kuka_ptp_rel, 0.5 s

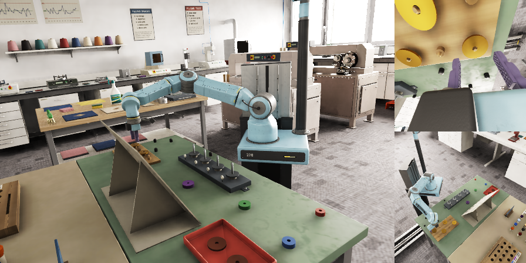R joints -80 -70 -113 70 -90 92 -24, 263 -605 61, 0 1 -100, -64 -77 0, 56. Torso joints 524. Base. Camera 1408 132 481, -90 -32 -29, -31 95 -8

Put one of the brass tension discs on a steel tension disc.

PTP_REL {A1 -0.46, A2 -0.57, A3 -0.37, A4 -1.16, A5 -0.10, A6 -0.03, A7 -0.63}
